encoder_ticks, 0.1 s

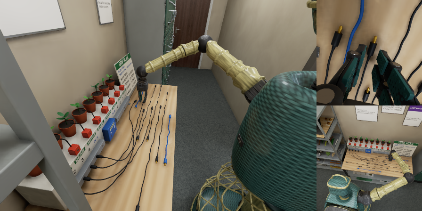R joints 124 55 37 93 -71 -66 111, 764 -475 44, 0 0 -100, -100 -8 0, 23. Torso joints 562. Base. Camera 488 494 652, 13 -82 -55, -98 -17 3
3455,2675,2472,3112,1236,1297,3313,23,562,0,0,2048

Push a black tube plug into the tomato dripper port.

3436,2674,2477,3109,1229,1309,3325,21,563,0,0,2048
